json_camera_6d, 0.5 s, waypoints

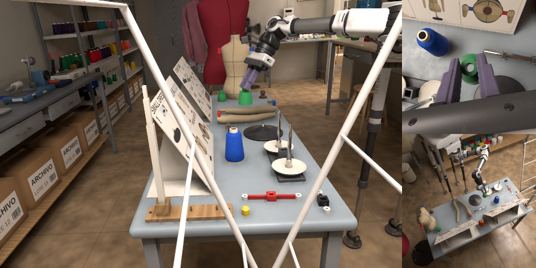R 158 -172 1019, -48 87 15, -34 -34 87, 21. Base. Camera 467, -8 -92 -38
{"arm": {"position": [0.158, -0.172, 1.019], "rotation": [-0.809, -0.366, -0.460, -0.343, -0.342, 0.875], "gripper": 0.021}, "base": [0.000, 0.000, 0.000]}

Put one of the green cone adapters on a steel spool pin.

{"arm": {"position": [0.246, -0.160, 0.908], "rotation": [-0.752, -0.320, -0.577, -0.494, -0.306, 0.814], "gripper": 0.000}, "base": [0.000, 0.000, 0.000]}
